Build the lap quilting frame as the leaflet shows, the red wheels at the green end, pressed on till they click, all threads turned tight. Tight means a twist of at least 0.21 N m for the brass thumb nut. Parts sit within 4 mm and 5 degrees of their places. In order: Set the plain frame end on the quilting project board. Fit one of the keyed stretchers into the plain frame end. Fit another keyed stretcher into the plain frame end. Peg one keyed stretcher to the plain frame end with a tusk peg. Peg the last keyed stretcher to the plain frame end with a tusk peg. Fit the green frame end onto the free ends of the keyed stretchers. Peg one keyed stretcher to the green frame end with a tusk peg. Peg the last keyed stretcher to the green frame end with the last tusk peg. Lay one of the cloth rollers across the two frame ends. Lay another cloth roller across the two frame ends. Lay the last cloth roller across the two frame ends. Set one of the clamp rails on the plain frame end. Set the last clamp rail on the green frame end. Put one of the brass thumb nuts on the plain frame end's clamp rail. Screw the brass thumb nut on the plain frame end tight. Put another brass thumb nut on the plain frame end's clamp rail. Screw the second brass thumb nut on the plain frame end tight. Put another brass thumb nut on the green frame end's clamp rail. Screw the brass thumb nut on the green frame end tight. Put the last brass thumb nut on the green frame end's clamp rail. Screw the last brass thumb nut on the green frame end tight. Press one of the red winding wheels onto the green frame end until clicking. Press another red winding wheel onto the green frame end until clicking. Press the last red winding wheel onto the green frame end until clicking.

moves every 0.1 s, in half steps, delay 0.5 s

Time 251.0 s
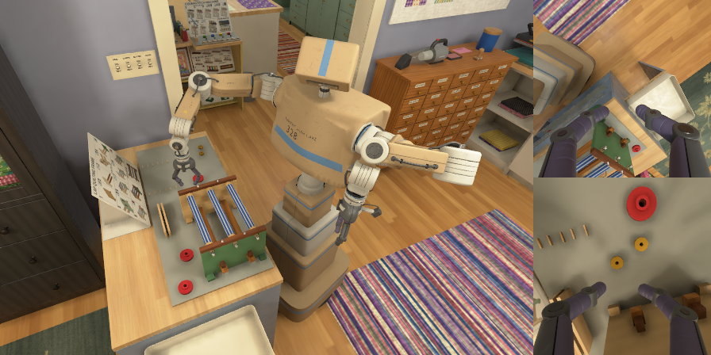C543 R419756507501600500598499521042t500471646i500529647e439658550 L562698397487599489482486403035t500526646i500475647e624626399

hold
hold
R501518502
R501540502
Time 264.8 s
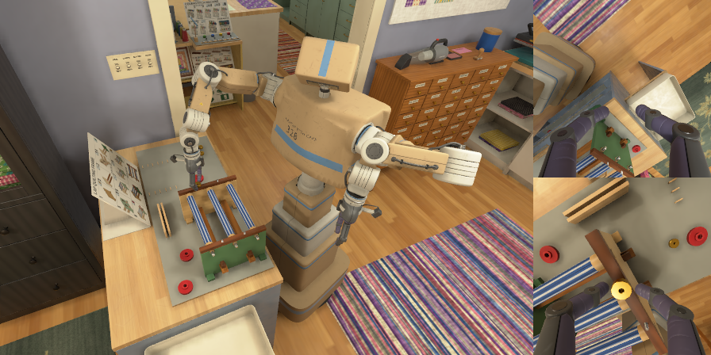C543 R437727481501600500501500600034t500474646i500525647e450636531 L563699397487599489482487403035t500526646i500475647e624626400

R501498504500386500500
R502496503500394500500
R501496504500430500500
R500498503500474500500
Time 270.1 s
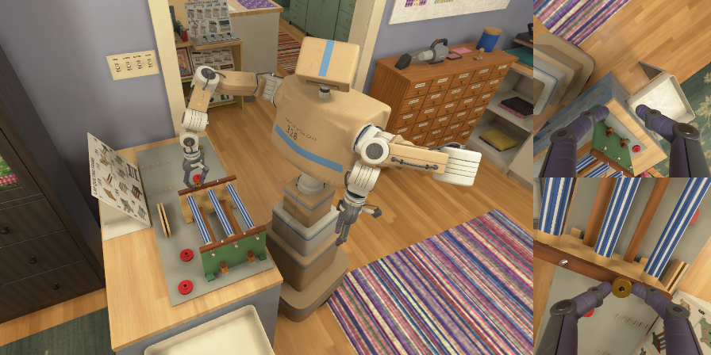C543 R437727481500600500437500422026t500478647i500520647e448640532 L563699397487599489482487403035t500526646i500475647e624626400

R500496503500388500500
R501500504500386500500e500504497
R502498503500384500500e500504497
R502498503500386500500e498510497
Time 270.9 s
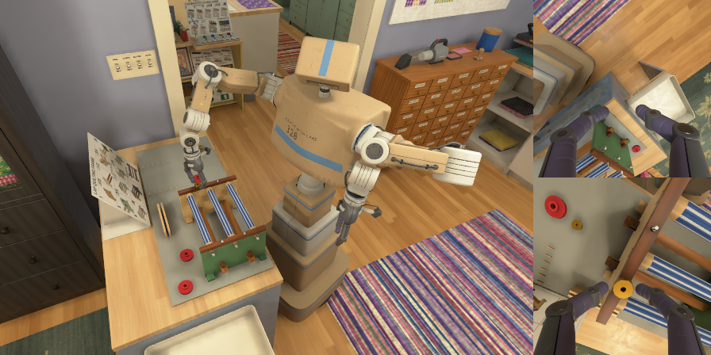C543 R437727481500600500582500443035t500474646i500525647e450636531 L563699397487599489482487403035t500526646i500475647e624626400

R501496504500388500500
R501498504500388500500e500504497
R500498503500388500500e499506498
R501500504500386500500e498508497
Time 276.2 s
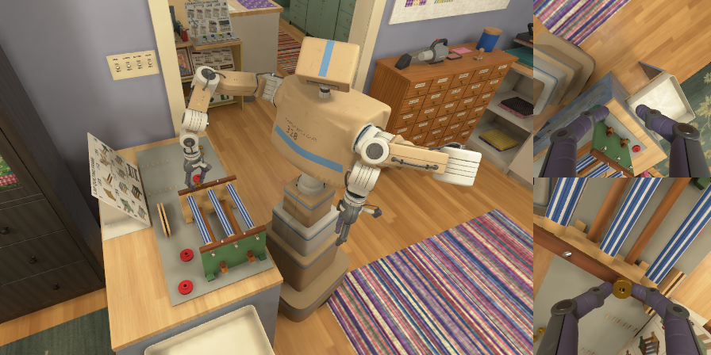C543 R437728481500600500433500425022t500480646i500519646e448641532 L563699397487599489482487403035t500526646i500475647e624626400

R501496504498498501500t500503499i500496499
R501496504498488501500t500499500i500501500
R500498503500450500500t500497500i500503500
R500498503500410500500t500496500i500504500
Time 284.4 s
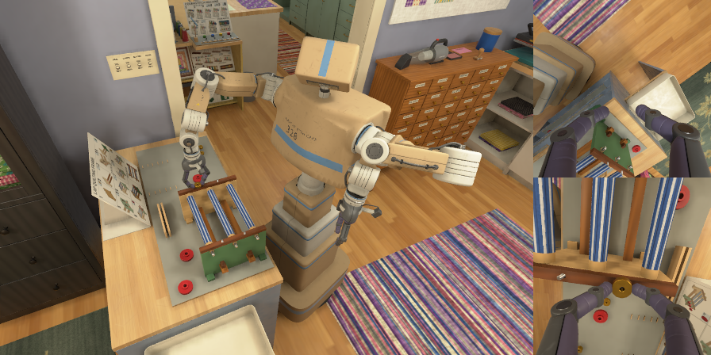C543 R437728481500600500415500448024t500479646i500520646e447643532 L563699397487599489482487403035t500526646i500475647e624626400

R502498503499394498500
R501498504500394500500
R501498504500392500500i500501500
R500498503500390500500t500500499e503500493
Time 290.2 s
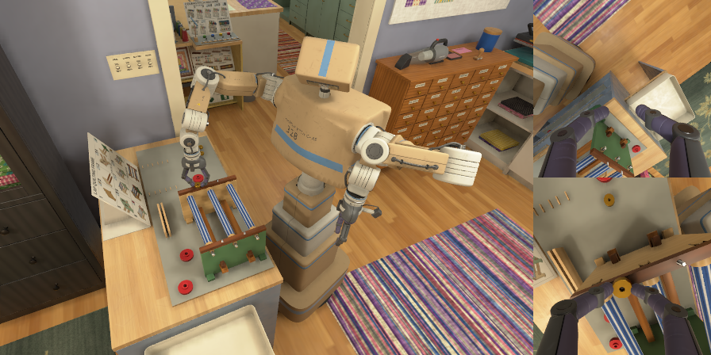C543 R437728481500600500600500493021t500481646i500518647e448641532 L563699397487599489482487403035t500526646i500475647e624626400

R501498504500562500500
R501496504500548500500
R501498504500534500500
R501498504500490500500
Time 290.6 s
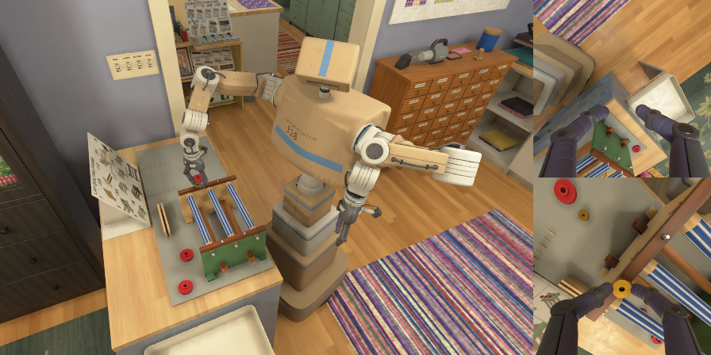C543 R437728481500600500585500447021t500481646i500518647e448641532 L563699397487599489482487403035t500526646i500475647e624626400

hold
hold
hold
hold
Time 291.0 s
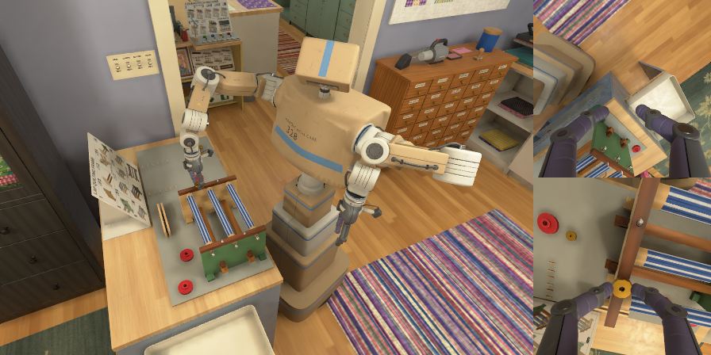C543 R437728481500600500558500419021t500481646i500518647e448641532 L563699397487599489482487403035t500526646i500475647e624626400

R501500504500514500500t500518492i500471485
R501502504500528500500t500527486i500459475
R501502504500536500500t500529485i500458473e503502493
R501502504500536500500
R501502504500534500500i500457473e504498495
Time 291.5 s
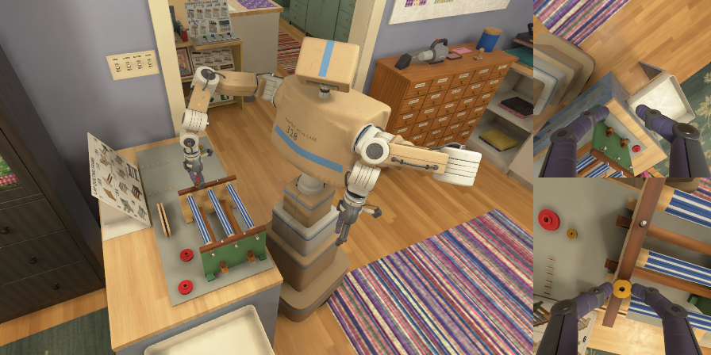C543 R437728481500600500564500423021t500481646i500518647e448641532 L563699397487599489482487403035t500526646i500475647e624626400

R501502504500534500500
R501502504500522500500
hold
hold
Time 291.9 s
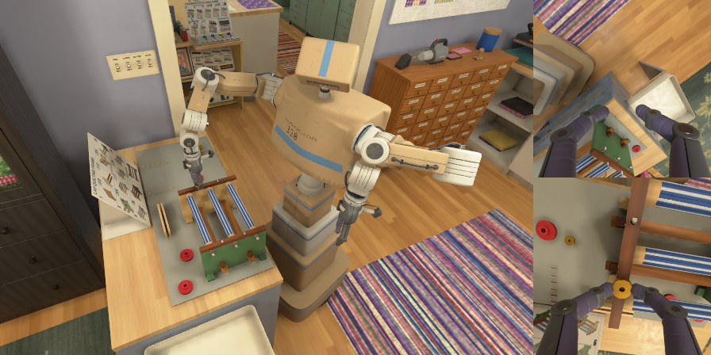C543 R437728481500600500548500412020t500481645i500518646e448641532 L563699397487599489482487403035t500526646i500475647e624626400

R501498504500500500500
hold
hold
hold
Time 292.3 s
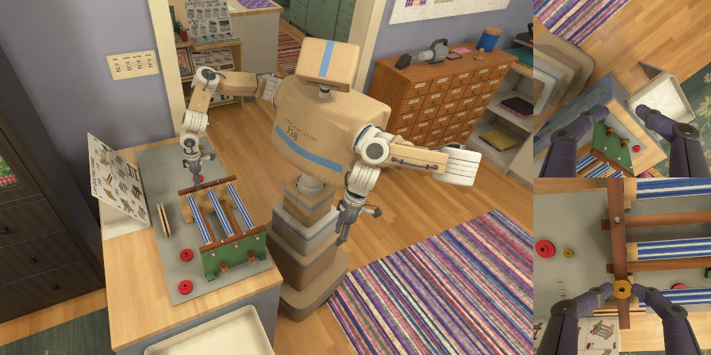C543 R437728481500600500531500405020t500481645i500518646e448641532 L563699397487599489482487403035t500526646i500475647e624626400

R501498504500500500500
hold
hold
hold
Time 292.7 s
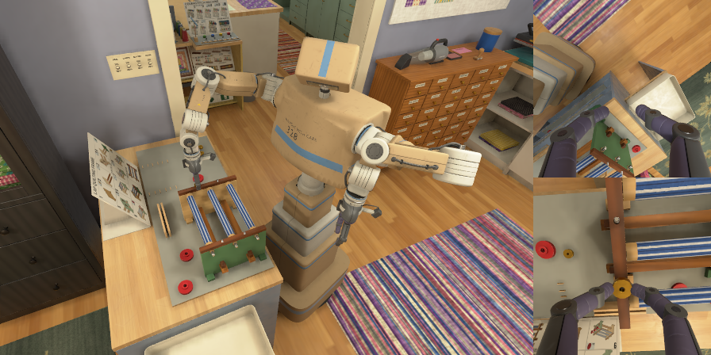C543 R437728481500600500532500405020t500481645i500518646e448641532 L563699397487599489482487403035t500526646i500475647e624626400

Rt500527487i500459476
Rt500514495i500478491
Rt500499500i500500501
Rt500498500i500502500
Rt500496500i500504500
Rt500490500i500509499
Rt500490500i500510499
Rt500494501i500507500
Ri500503500
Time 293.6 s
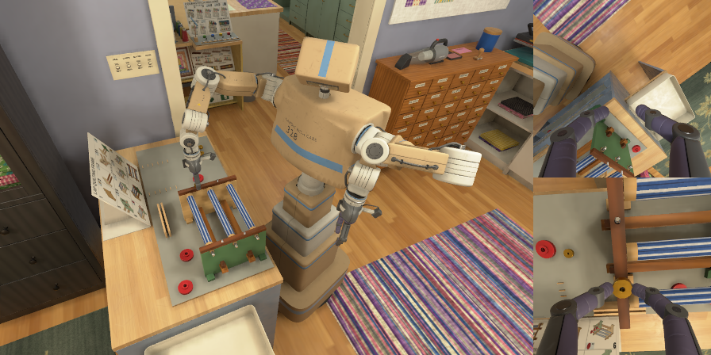C543 R437728481500600500532500405024t500480645i500520647e448641532 L563699397487599489482487403035t500526646i500475647e624626400

R501482502498502501500
R501460502i500499500e510472500
R499456513500488500500e510464507
R495468531500464500500e502468520
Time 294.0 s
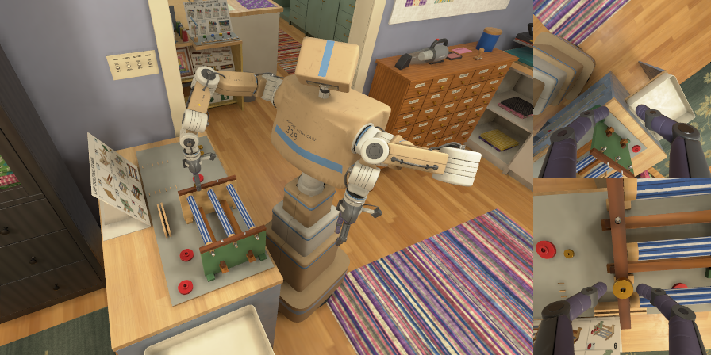C543 R437728481500600500532500405043t500470646i500529646e448641532 L563699397487599489482487403035t500526646i500475647e624626400

R491484546500446500500
R489498553500436500500
R488506555502432499500
R487504554502430499500
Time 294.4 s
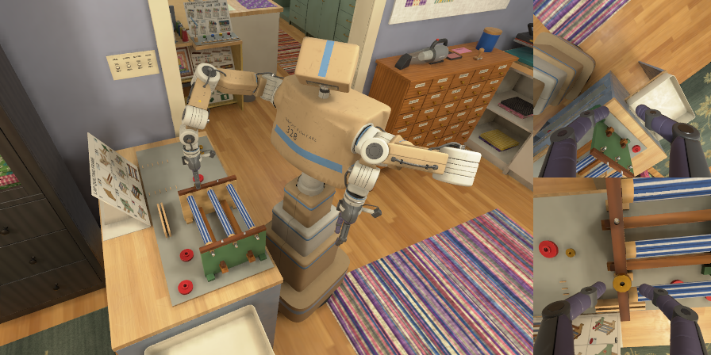C543 R437722482500600500534500406043t500470646i500529646e449636533 L563699397487599489482487403035t500526646i500475647e624626400

R490502554500430500500
R490500554500432500500
R490500554500430500500e491502541
R489502553500430500500e488512541
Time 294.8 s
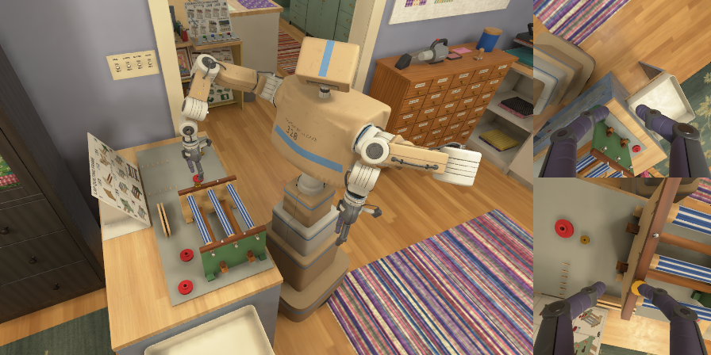C543 R435721490500600499566500425042t500470646i500529646e447633540 L563699397487599489482487403035t500526646i500475647e624626400

R489526553500434500500e485524538
R491560549501438502500e480546530
R491590546501442502500e475570523
R492606540500448500500e476582518
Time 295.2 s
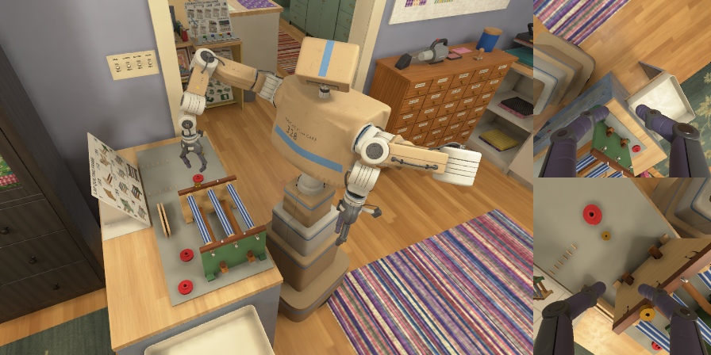C543 R432722502500600500596500472042t500470646i500529646e445631552 L563699397487599489482487403035t500526646i500475647e624626400

R493612537500452500500e481582514
R493606535500456500500e487572509
R495590531498462501500e493560507
R498562521498472501500e496548508
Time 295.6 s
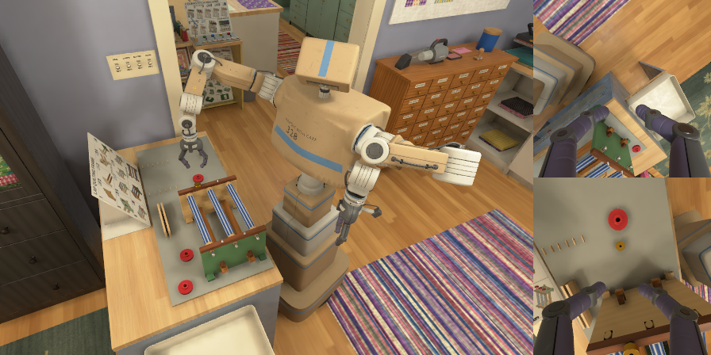C543 R430733512500600500598500517042t500470646i500529646e441640560 L562699397487599489482487403035t500526646i500475647e624626400

R499536513498484501500e496534505
R500512507
hold
hold
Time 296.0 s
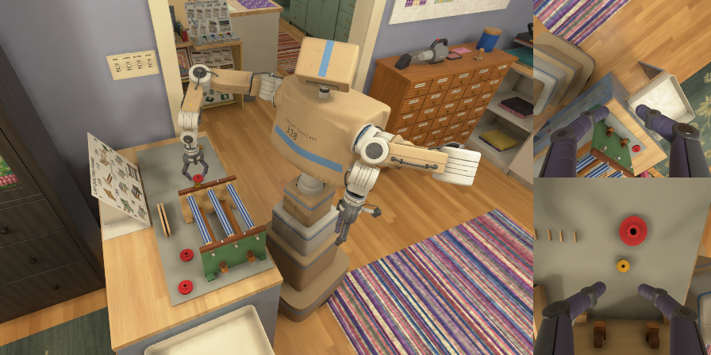C543 R428756519501600500588499548042t500470646i500529646e438655563 L562699397487599489482487403035t500526646i500475647e624626400

hold
hold
hold
R502498499
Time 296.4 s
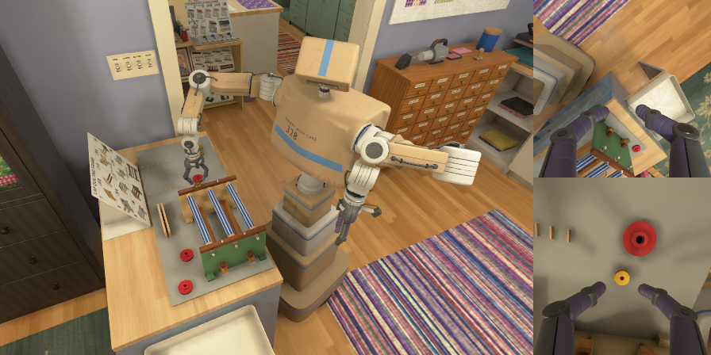C543 R427761521500600500584500554042t500470646i500529646e437660564 L562699397487599489482487403035t500526646i500475647e624626399

hold
R502498499
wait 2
R503520500
R503542500
R501548502
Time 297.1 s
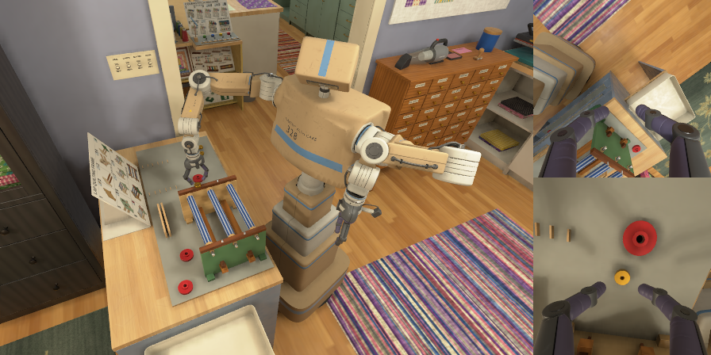C543 R427761521500600500584500554042t500470646i500529646e437660564 L562699397487599489482487403035t500526646i500475647e624626400

R501542502
R501524502
hold
hold
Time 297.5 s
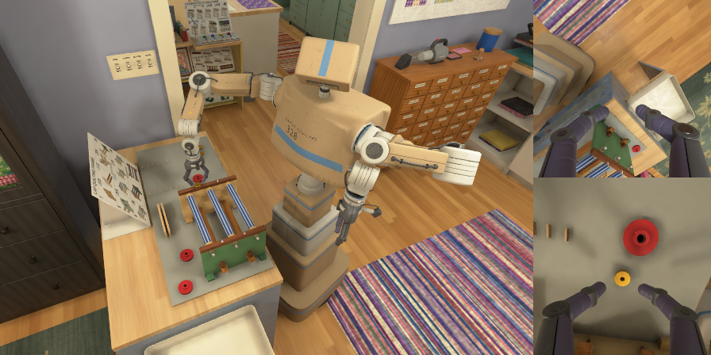C543 R428765520500600500584500554042t500470646i500529646e437662562 L562699397487599489482486403035t500526646i500475647e624626400

Rt500506500i500495500
R501498502
Rt500506499
Rt500506500i500495500
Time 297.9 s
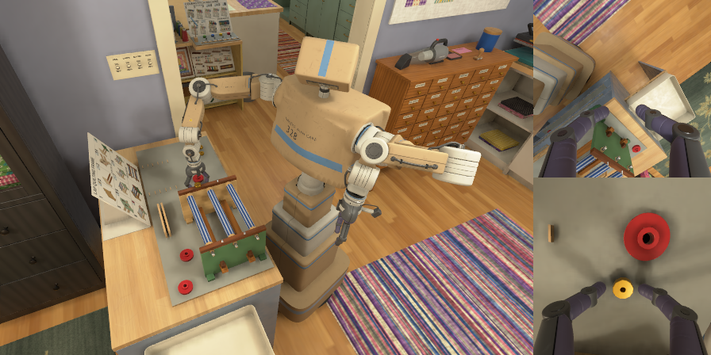C543 R427771520500600500584500554042t500470646i500529646e438666561 L562699397487599489482486403035t500526646i500475647e624626400

Rt500506500i500495500
hold
Rt500505500i500495500
Rt500504499i500495499
Rt500508497i500488496
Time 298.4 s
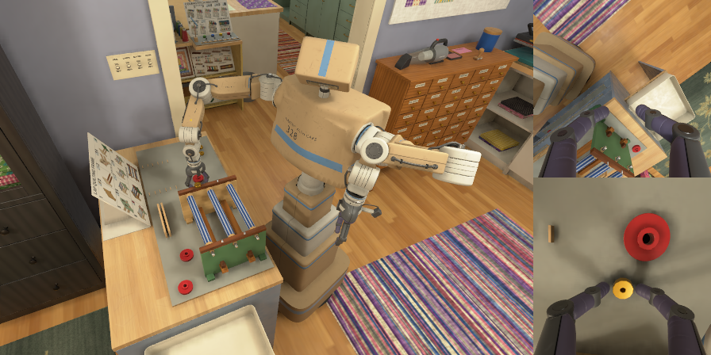C543 R427771520500600500584500554032t500476646i500524646e437666561 L562699397487599489482487403035t500526646i500475647e624626400

Rt500512494i500481492
R501494502500498500500t500513494i500480492
R501472502t500514495i500479493
R504448499500496500500t500513495i500480493
R510424493500480500500
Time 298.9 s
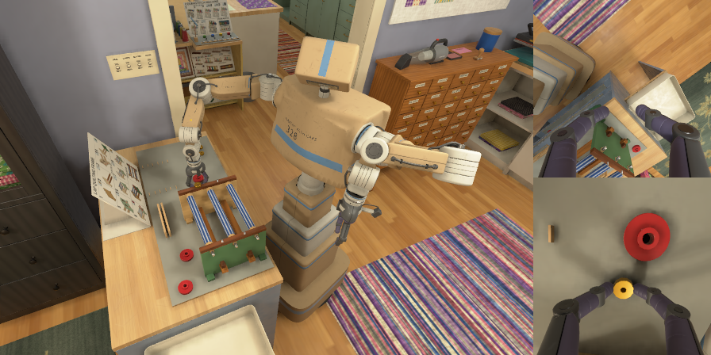C543 R427771520500600500584500554024t500481647i500522647e437666561 L562699397487599489482487403035t500526646i500475647e624626400

R517408485500460500500
R522404479500444500500
R525402477500434500500
R528404477502432499500e510438483
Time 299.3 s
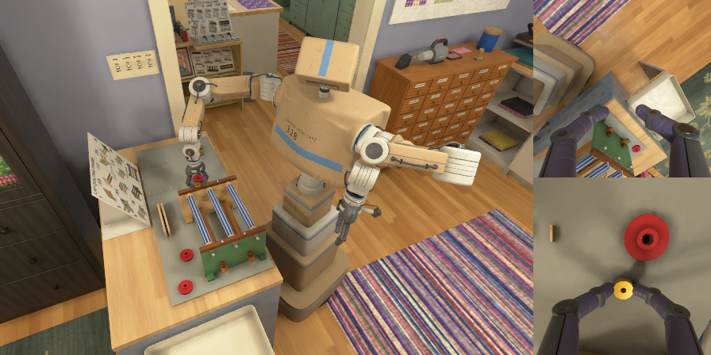C543 R427770520500600500584500555022t500482646i500520646e437665562 L562699397487599489482487403035t500526646i500475647e624626400

R528408477502434499500e513438481
R528424477502432499500e514446478
R527448476500432500500
R527472476500432500500
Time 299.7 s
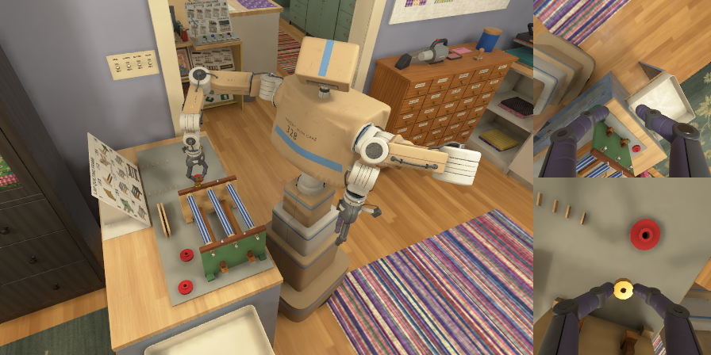C543 R431750517500600499562500578022t500482646i500520646e438651564 L562699397487599489482487403035t500526646i500475647e624626400

R525488477500432500500
R527494476500430500500
R526494478499434498500
R528492477499432498500
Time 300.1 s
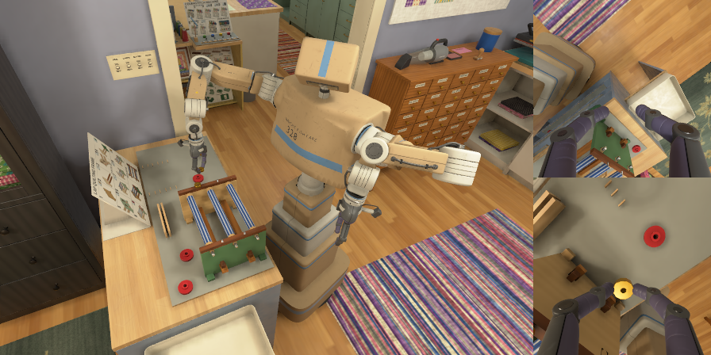C543 R436733512500600500518500598022t500482646i500520646e441640560 L562699397487599489482486403035t500526646i500475647e624626400

R528488477500432500500
R526484478500432500500
R526478478500432500500e514476472
R526468478500432500500
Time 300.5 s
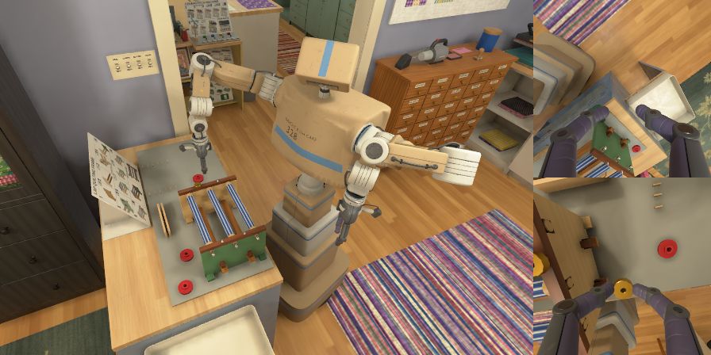C543 R442730506500600500469500595022t500482646i500520646e442638555 L562699397487599489482487403035t500526646i500475647e624626400

R528462477499432498500
R528458477499432498500
R525458477500432500500
R524468478500436500500
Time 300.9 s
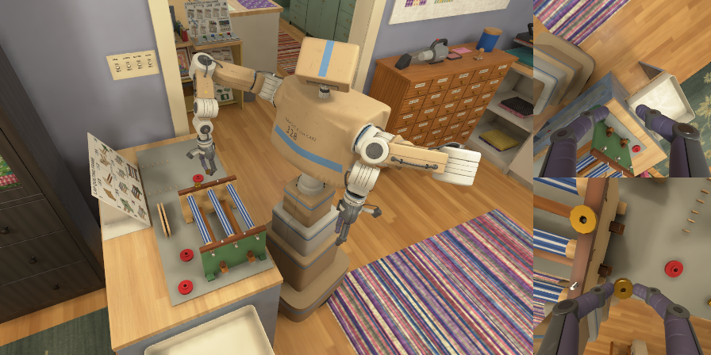C543 R447729502500600500431500573022t500482646i500520646e443636551 L563699397487599489482487403035t500526646i500475647e624626400

R522484482500444500500
R515510489499464498500
R506530498499484498500
R502526503
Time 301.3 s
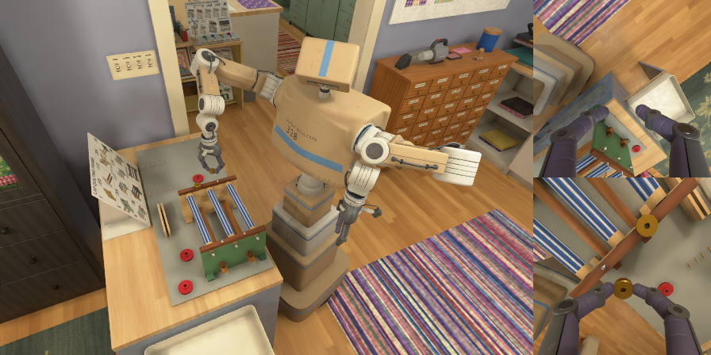C543 R452722497500600500405500531022t500482646i500520646e447630547 L563699397487599489482487403035t500526646i500475647e624626400

R500508503
hold
hold
hold
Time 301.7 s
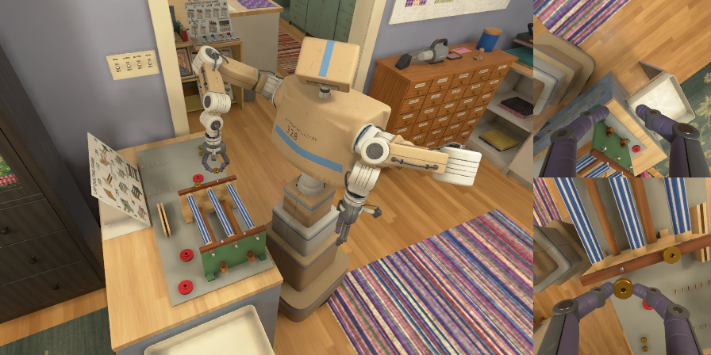C543 R457720492500600500400500491022t500482646i500520646e449628542 L563699397487599489482487403035t500526646i500475647e624626400

hold
R501498504
hold
R501498504
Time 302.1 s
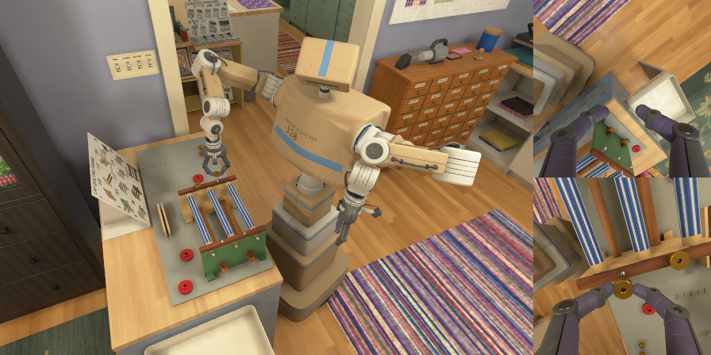C543 R457722492501600500400501490022t500482646i500520646e449629542 L563699397487599489482487403035t500526646i500475647e624626400

hold
R500498503501500502500
hold
R501500502500498500500
R502502499500494500500
R502502496500492500500
R502502496500490500500
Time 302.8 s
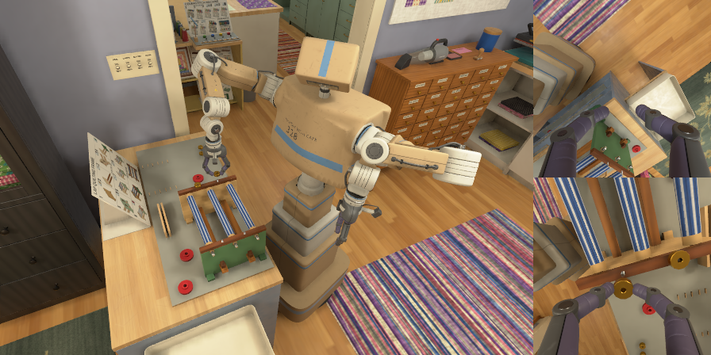C543 R456722493501600500400501490022t500482646i500520646e449629542 L563699397487599489482487403035t500526646i500475647e624626400

R502504496498490501500
R502504496498492501500t500513496i500479492
R500504497500492500500
R500506497499494498500
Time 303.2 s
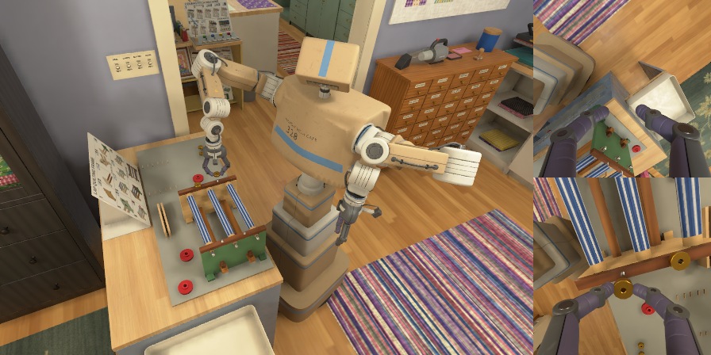C543 R456723492500600501401500488022t500482646i500520646e449629541 L563699397487599489482487403035t500526646i500475647e624626400

R502508499499496498500
R501508502
R501508504
R501508504
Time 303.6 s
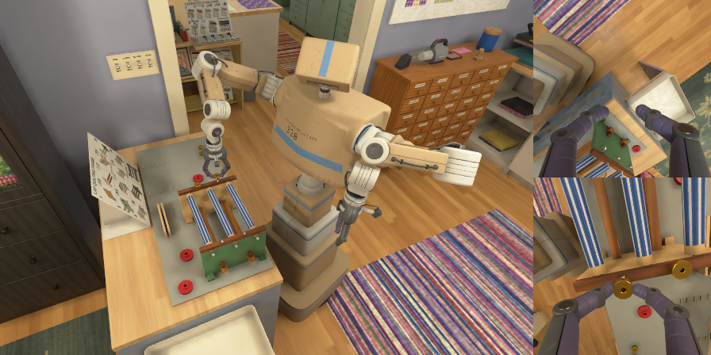C543 R457724491500600500402500482022t500482646i500520646e449630539 L563699397487599489482487403035t500526646i500475647e624626400

R500504503
R500498503
hold
hold
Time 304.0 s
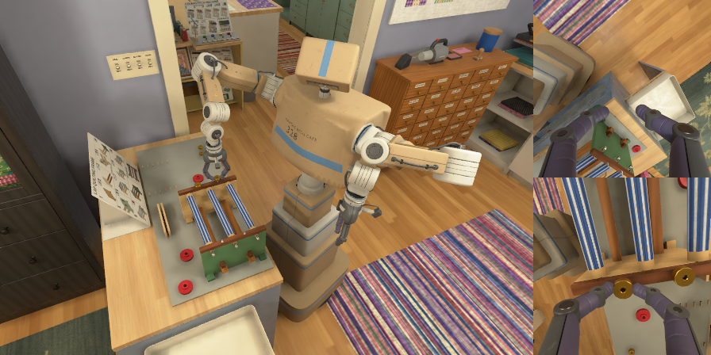C543 R457726490500600500402501479022t500482646i500520646e449631538 L563699397487599489482487403035t500526646i500475647e624626400

hold
hold
hold
R500498503500544500500
R500498503500588500500t500512495i500481493
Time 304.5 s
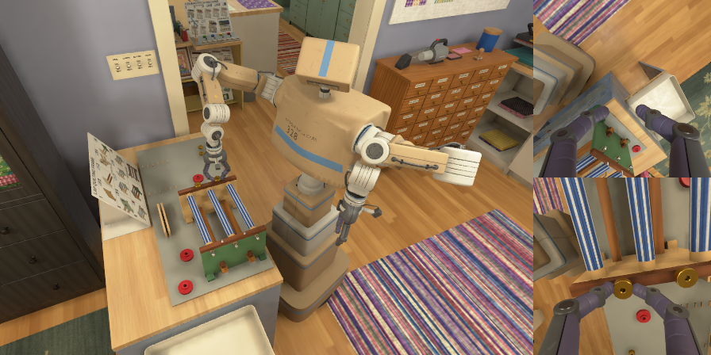C543 R457727490501600500402501479022t500482646i500520646e449632538 L563699397487599489482487403035t500526646i500475647e624626400

R500498503500608500500i500482493
R501498504501610502500i500483494
R501498504501612502500t500511496i500484494
R501498504500610500500
R501498504500612500500e496510501
R501498504500610500500i500485494
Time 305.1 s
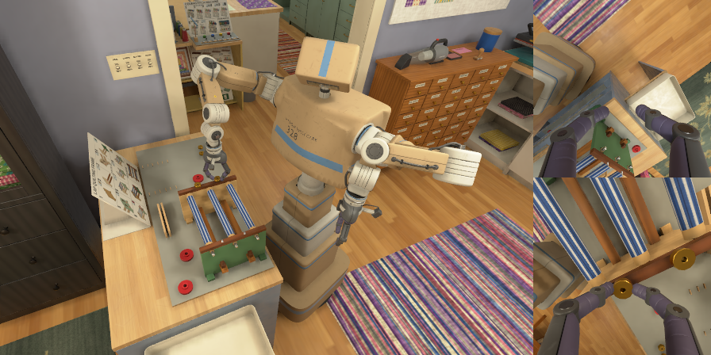C543 R457727490501600500404501529022t500482646i500520646e448634539 L563699397487599489482487403035t500526646i500475647e624626400

R502498503500610500500e504496495
R502498503500612500500
R502498503501610502500
R502498503500610500500e502500496
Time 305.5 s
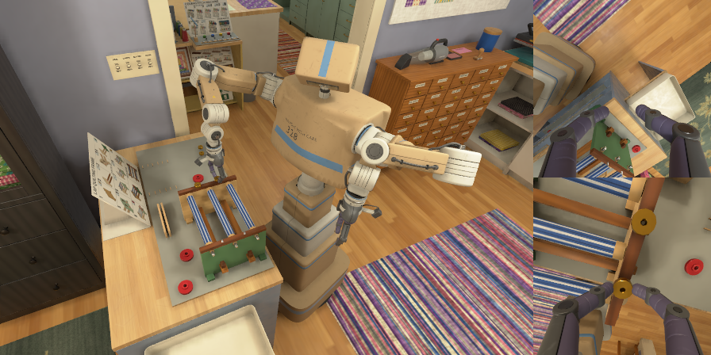C543 R457727490500600500455500589022t500481646i500519646e446637539 L563699397487599489482487403035t500526646i500475647e624626400

R502498503500612500500
R502498503500612500500e500502497
R502498503500610500500e502496496
R502498503500612500500
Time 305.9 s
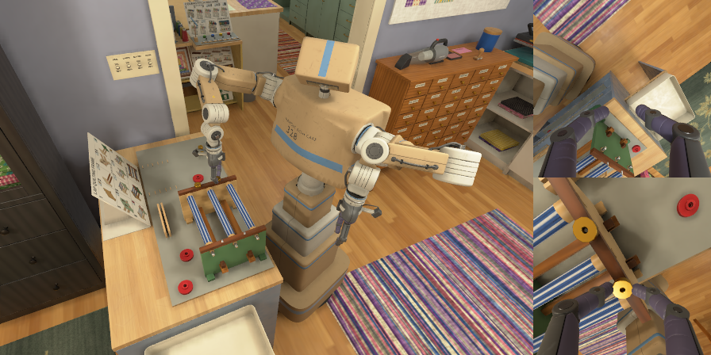C543 R457727490500600500533500595022t500481646i500519646e446638539 L563699397487599489482487403035t500526646i500475647e624626400

R502498503500610500500e499504498
R502498503499612498500e502502496
R502498503499612498500e504498495
R504498502500612500500
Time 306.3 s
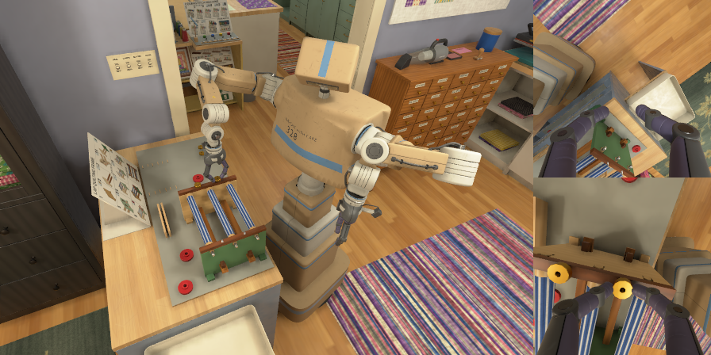C543 R456727490500600500586500551022t500481646i500519646e446637539 L563699397487599489482487403035t500526646i500475647e624626400

R504498502500610500500e501502494
R501498502499612498500i500486495e502500496
R501498502499612498500
R501498502500612500500e500502497
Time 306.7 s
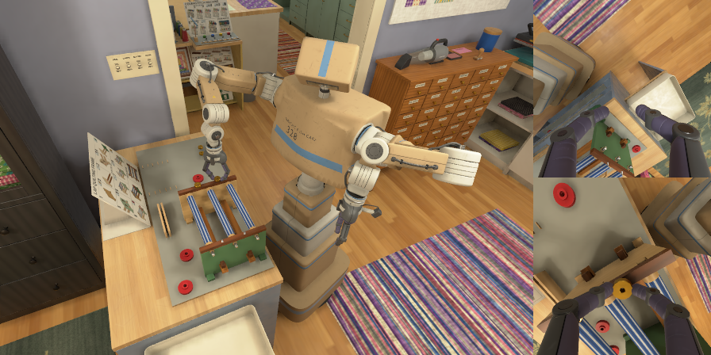C543 R457727490500600500593500463022t500481646i500519646e446637539 L563699397487599489482487403035t500526646i500475647e624626400

R501498502500612500500e504496495
R501498502500612500500
R501498502498612501500
R501498502498606501500e496512501
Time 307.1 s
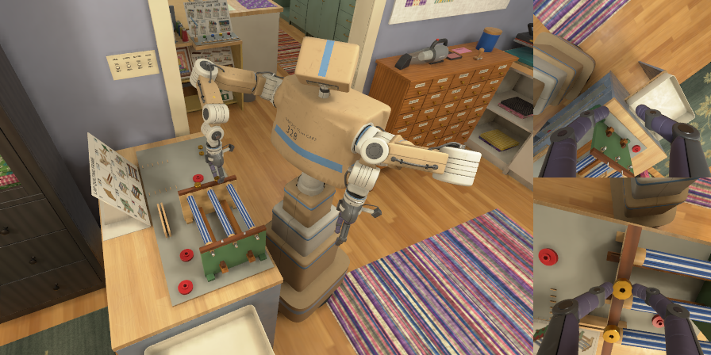C543 R457727490500600500539500408022t500481646i500519646e446637539 L563699397487599489482487403035t500526646i500475647e624626400

R501498502500568500500
R501498502500526500500
hold
hold
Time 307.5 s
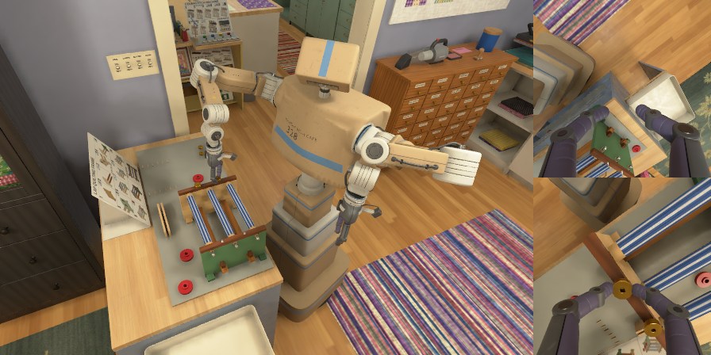C543 R457727490500600500470500405022t500481646i500519646e446637539 L563699397487599489482487403035t500526646i500475647e624626400

R501498502500496500500t500509497i500490497
R501498502500488500500t500503499i500496499
R500498503500452500500t500499500i500501500
R501498504499412498500t500497500i500503500
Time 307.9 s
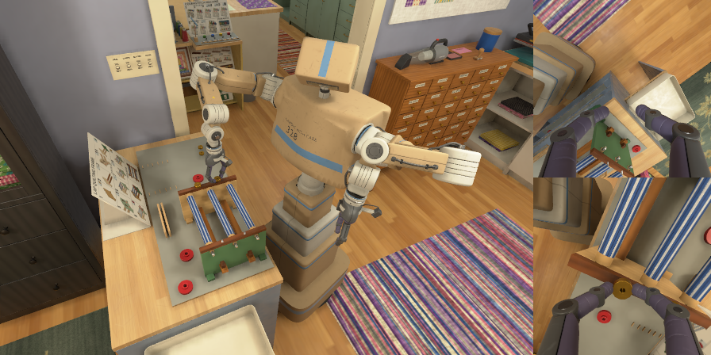C543 R457727490500600500435500424022t500481646i500519646e446639539 L563699397487599489482487403035t500526646i500475647e624626400

R502498503499390498500t500495500i500505500e506486498
R501498502500386500500
R500498503498384501500t500496500i500502500
R501498504500386500500
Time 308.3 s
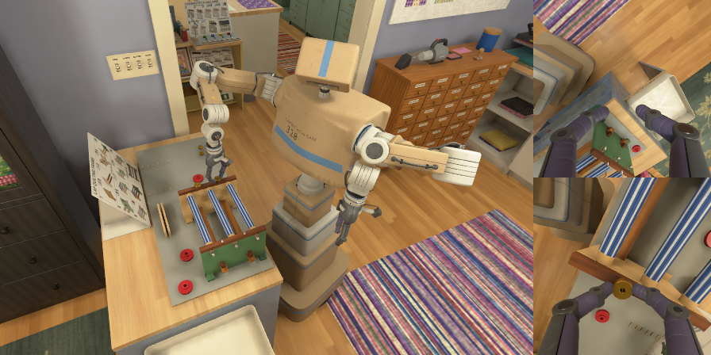C543 R457727490500600501446500416024t500480647i500520646e446638539 L563699397487599489482487403035t500526646i500475647e624626400

R501498504500386500500e508486494
R500498503500388500500
R501498502499386498500e509482496
R501496502499386498500
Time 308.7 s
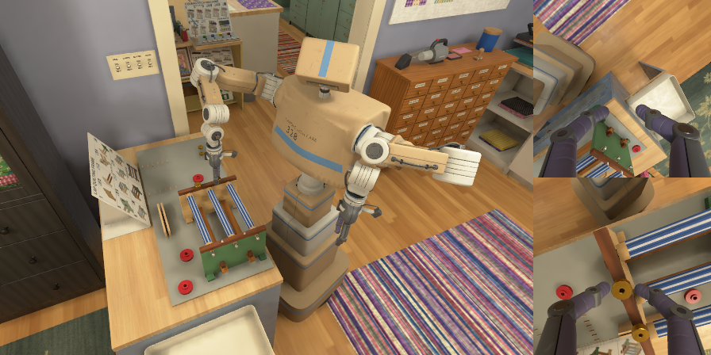C543 R457727490500600500524500403033t500475647i500525646e447636539 L563699397487599489482487403035t500526646i500475647e624626400

R500496503500386500500
R500498503498386501500
R501498504498386501500
R502498503500386500500e502498496
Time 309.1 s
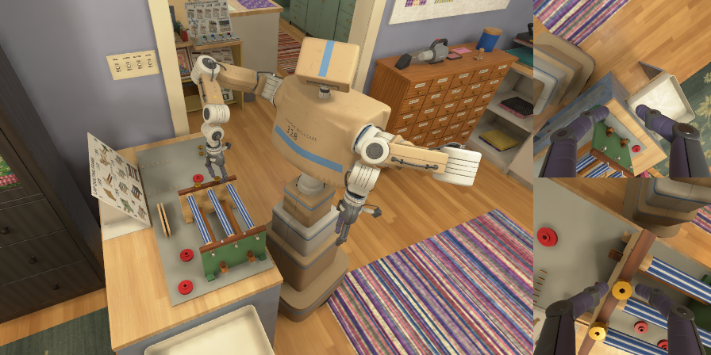C543 R457728490500600500588500452034t500474647i500525646e449632538 L563699397487599489482487403035t500526646i500475647e624626400

R501498504500386500500
R500498503500386500500e499504498
R500498503500388500500
R500498503500386500500
